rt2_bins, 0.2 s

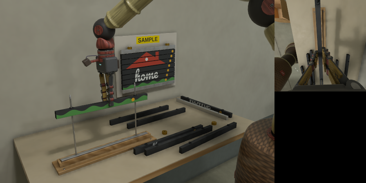R 678 154 226, -1 -1 -100, 94 -33 -1, 15. Base. Camera 20 820 538, 59 -76 -29, -80 -61 -2

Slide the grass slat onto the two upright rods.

0 127 128 99 128 128 128 255 128 128 128
